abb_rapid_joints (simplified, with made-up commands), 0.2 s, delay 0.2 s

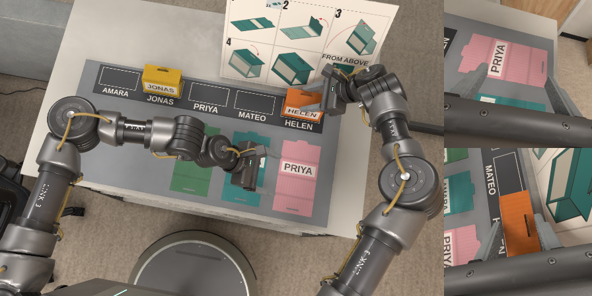R joints 97 29 -131 55 -28 55 -125, 680 -262 860, 1 62 -78, 100 -3 0, 50. L joints 83 3 -98 95 -32 -5 -96, 451 -197 873, -3 -76 -64, -100 3 1, 90. Torso joints 661. Base. Camera 269 -106 1879, 22 5 -97, 17 -99 -1
T_ROB_R: MoveAbsJ [97.1,29.4,-130.6,55.2,-27.5,54.7,-125.4], v10, fine, tool0;
T_ROB_R: g_MoveTo 50.5;
T_ROB_L: MoveAbsJ [82.7,3.3,-98.4,95.2,-31.7,-5.0,-95.7], v10, fine, tool0;
T_ROB_L: g_MoveTo 90.4;
Set_torso [660.9];
Set_base [0.0,0.0,0.0];

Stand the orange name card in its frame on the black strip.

T_ROB_R: MoveAbsJ [96.6,29.0,-130.7,54.4,-27.3,54.8,-125.4], v20, fine, tool0;
T_ROB_R: g_MoveTo 47.0;
T_ROB_L: MoveAbsJ [82.7,3.4,-98.4,95.3,-31.6,-5.1,-95.8], v10, fine, tool0;
